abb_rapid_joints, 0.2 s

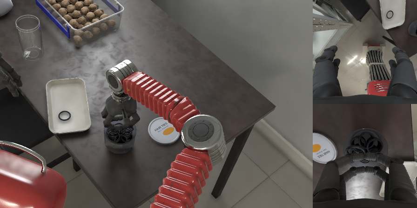R joints 113 26 -111 80 -75 77 119, 618 -147 820, 0 0 -100, -36 93 0, 0, tips 18 -8 130, 18 7 130, -18 6 131, -18 -6 131. L joints 127 39 -93 91 -68 104 -36, 533 203 1045, 0 0 -100, 0 -100 0, 126, tips 18 74 147, 18 -74 147, -18 -74 147, -18 74 147. Torso joints 291. Camera -190 -226 1950, 63 -2 -78, 9 -99 10
T_ROB_R: MoveAbsJ [113.0,26.0,-111.4,79.6,-75.1,77.3,118.8], vmax, fine, tool0;
T_ROB_R: g_MoveTo 0.0;
T_ROB_R: Set_thumb [18.4,-8.2,130.2];
T_ROB_R: Set_index [18.4,6.6,130.4];
T_ROB_R: Set_middle [-18.4,6.0,131.0];
T_ROB_R: Set_ring [-18.4,-6.1,131.0];
T_ROB_L: MoveAbsJ [127.2,38.8,-92.7,90.7,-68.0,104.1,-35.8], vmax, fine, tool0;
T_ROB_L: g_MoveTo 126.1;
T_ROB_L: Set_thumb [18.4,74.0,146.6];
T_ROB_L: Set_index [18.4,-74.1,146.5];
T_ROB_L: Set_middle [-18.4,-74.1,146.5];
T_ROB_L: Set_ring [-18.4,74.1,146.5];
Set_torso [290.7];

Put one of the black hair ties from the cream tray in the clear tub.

T_ROB_R: MoveAbsJ [113.1,26.0,-111.4,79.7,-75.0,77.4,118.8], vmax, fine, tool0;
T_ROB_R: Set_thumb [18.3,-9.2,130.2];
T_ROB_R: Set_index [18.4,7.6,130.4];
T_ROB_R: Set_middle [-18.4,7.0,131.0];
T_ROB_R: Set_ring [-18.4,-7.1,131.0];
